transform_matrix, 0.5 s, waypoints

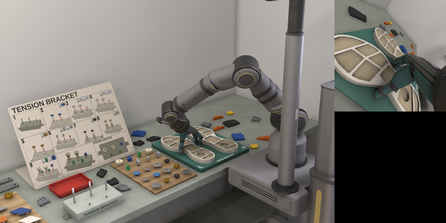R 367 203 28, 5 0 -100, 2 -100 0, 77, tips 13 -6 105, 18 87 105, 3 82 106. Base. Camera -893 1285 844, 73 -57 -37, -62 -78 -4
matrix: 0.999 0.019 0.049 0.367 0.019 -1.000 -0.001 0.203 0.049 0.002 -0.999 0.028; gripper: 0.077; thumb: 0.013 -0.006 0.105; index: 0.018 0.087 0.105; middle: 0.003 0.082 0.106
base: 0.000 0.000 0.000

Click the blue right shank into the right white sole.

matrix: 0.991 0.127 0.049 0.381 0.127 -0.992 0.003 0.203 0.049 0.004 -0.999 0.057; gripper: 0.073; thumb: 0.013 -0.004 0.105; index: 0.018 0.084 0.106; middle: 0.003 0.083 0.105
base: 0.001 0.000 0.000
